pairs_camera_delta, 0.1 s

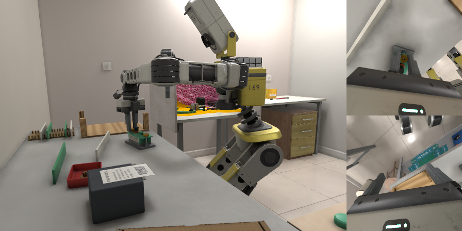R -29 -111 1295, 2 99 17, 0 17 -99, 110. L -174 52 1017, 2 99 17, 76 -13 64, 20. Base. Camera 1022, -2 -99 -17

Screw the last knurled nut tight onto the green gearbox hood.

R: position x=-1 y=+0 z=+0 | L: position x=+1 y=+7 z=+0 rotation rx=+0.0 ry=+0.6 rz=+0.1 grip=-20 | base forward=+0 left=+0 turn_left=+0.0
